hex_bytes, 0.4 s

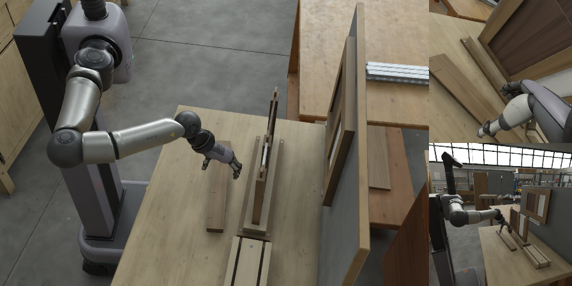R 10 995 803, -8 100 1, 99 8 -9, 76, tips 12 -5 105, 18 84 105, 4 83 105, -10 84 102. Base. Camera 1969, 0 74 67, 100 1 0

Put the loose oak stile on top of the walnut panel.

7F082198981D8018013AD80284F8047FE79880280078080680177A800800800800
